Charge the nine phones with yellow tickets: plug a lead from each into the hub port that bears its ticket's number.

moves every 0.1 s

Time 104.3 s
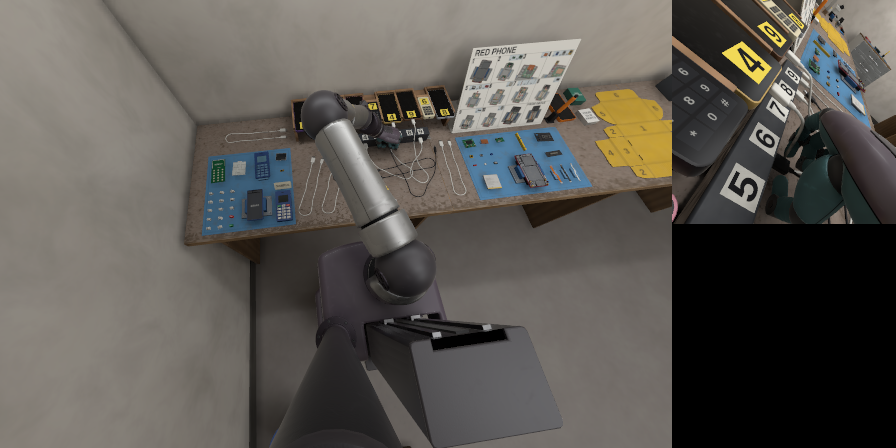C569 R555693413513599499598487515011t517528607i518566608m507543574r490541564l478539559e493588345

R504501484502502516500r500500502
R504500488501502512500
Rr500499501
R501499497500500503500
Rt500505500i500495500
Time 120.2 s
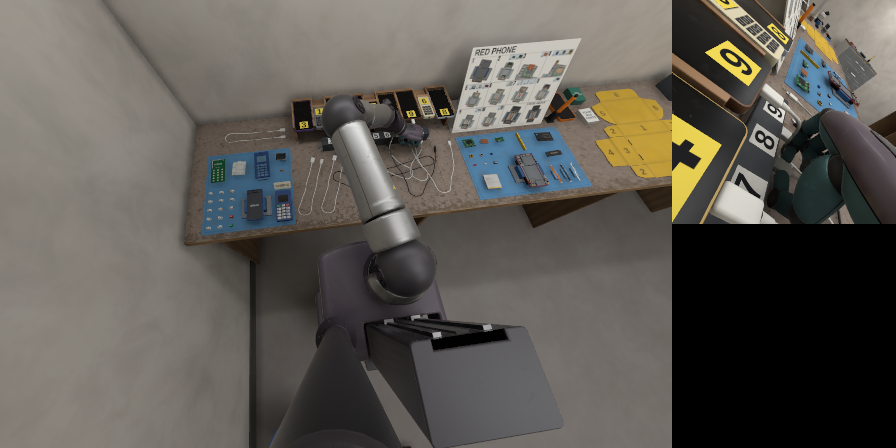C569 R579693417522598498597478511003t518533606i518558610m506545563r490543556l478542551e503595352

R497499509501500498500
hold
hold
R498500505
hold
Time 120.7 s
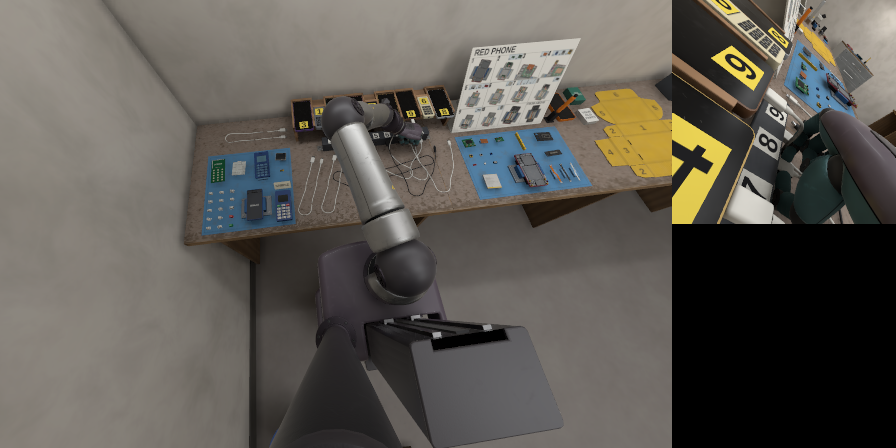C569 R579692418524597499597477510003t516533606i518558610m506545563r490543556l478542551e502597352

hold
R497499505t503518490i505478485m500500501
R496499507t504523486i506474480
R495499508t505523485i507473479
R495499509m500500499
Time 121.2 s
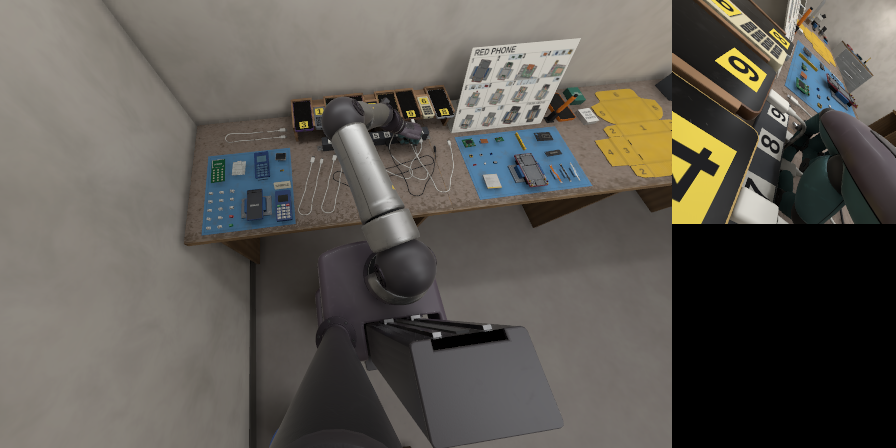C569 R579693419524597499597476510002t514535605i518558610m506545563r490543556l478542551e503597352

R495499508t506522486
hold
hold
hold
R498499503t507520489i506475481m500500501r500500501l500500501
R501499499500500500500t505510496i503486490m500499505r500499504
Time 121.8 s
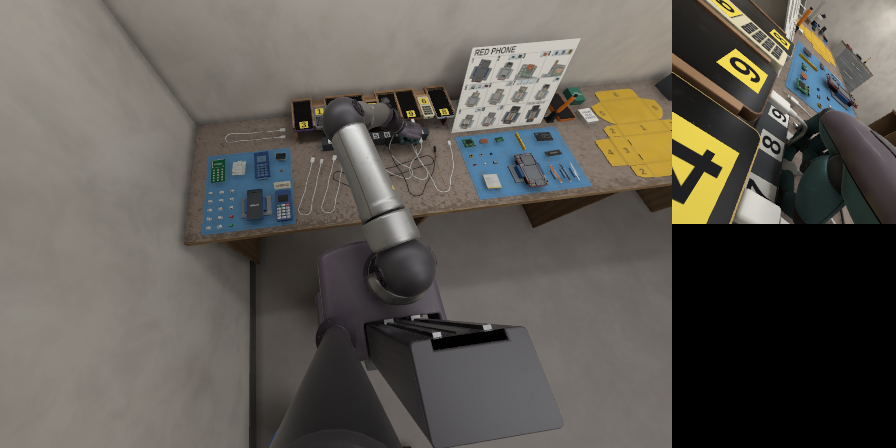C568 R579692419524597499597476510001t514535605i518558610m506545563r490543556l478542551e503598353

Rt504498500i500501496m500498508r500498508l501498504
R499500499t504494502i499506498m500500506r500499506l501497507
Rt503493502i498506498m500500506r500500502
R500499497500500501500t502494501i499505499m500500505r500500502
R502499491500499507500t500498500l500500502
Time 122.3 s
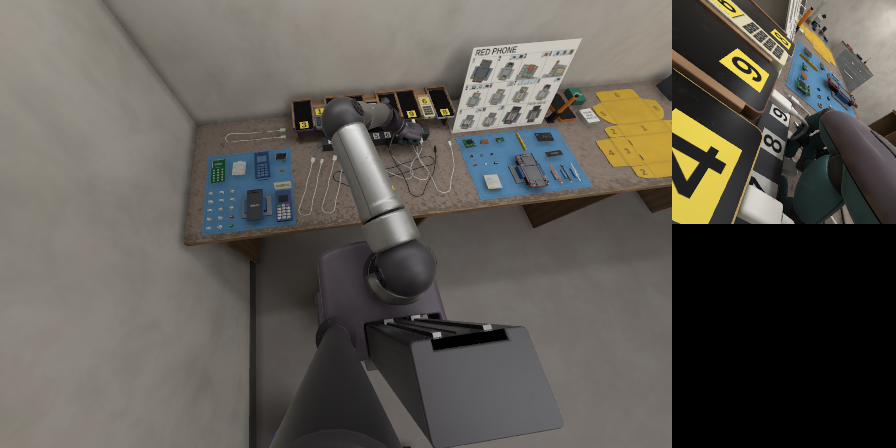C569 R579693418523597499597477510012t518528607i517566607m506543574r490541564l478539558e503597352

R504499485501498513500t500501500i499500500r500500502
R505500481501498518500i500499501r500500502
R504500481501498520500r500499501
R503500486501498515500i500499500r500499501
hold
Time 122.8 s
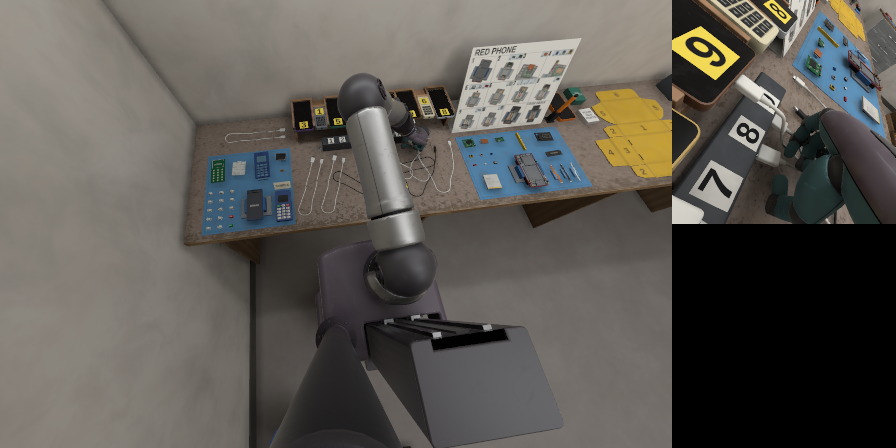C569 R579693412502600500599498513010t518529607i517566608m506543574r490540566l478539560e512584352

R500499496
Rt500504500i501495500
hold
Ri501495500
Rt500502500i501495500
